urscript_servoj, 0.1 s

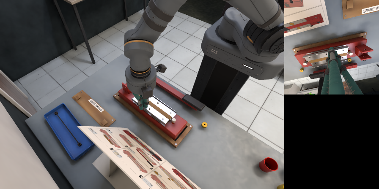R joints -42 82 43 105 -9 38 -79, 462 -129 93, -1 1 -100, 50 -86 -1, 6. Torso joints 784. Base. Camera 724 129 665, -42 -42 -80, -68 74 -3
servoj([-0.7353, 1.4238, 0.7488, 1.8394, -0.1657, 0.6563, -1.3861])
rq_move(243)
set_torso([0.784])
set_base([0.000, 0.000, 0.0000])

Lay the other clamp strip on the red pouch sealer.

servoj([-0.7380, 1.4225, 0.7537, 1.8375, -0.1649, 0.6532, -1.3711])
rq_move(255)
